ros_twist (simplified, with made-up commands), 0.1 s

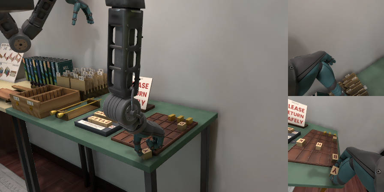R 126 -543 827, 8 24 -97, 95 -31 0, 16, tips 15 25 124, 15 67 126, 6 44 74, -10 40 66. L 458 116 1211, 0 0 -100, -100 0 0, 96, tips 15 12 123, 21 -106 124, 4 -106 125, -13 -107 122. Camera -414 -1000 1235, 73 61 -31, 63 -78 -6

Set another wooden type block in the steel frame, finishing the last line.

right_twist: {linear: {x: 0.000, y: 0.000, z: 0.000}, angular: {x: 0.00, y: 0.00, z: 0.00}}
right_gripper: {position: 0.000}
right_thumb: {thumb_x: 0.005, thumb_y: 0.037, thumb_z: -0.014}
right_index: {index_x: 0.001, index_y: -0.033, index_z: -0.010}
right_middle: {middle_x: 0.000, middle_y: 0.000, middle_z: -0.010}
right_ring: {ring_x: 0.000, ring_y: 0.000, ring_z: -0.010}
left_twist: {linear: {x: 0.000, y: 0.000, z: 0.000}, angular: {x: 0.00, y: 0.00, z: 0.00}}
left_gripper: {position: 0.096}
left_thumb: {thumb_x: 0.000, thumb_y: 0.000, thumb_z: 0.000}
left_index: {index_x: 0.000, index_y: 0.000, index_z: 0.000}
left_middle: {middle_x: 0.000, middle_y: 0.000, middle_z: 0.000}
left_ring: {ring_x: 0.000, ring_y: 0.000, ring_z: 0.000}
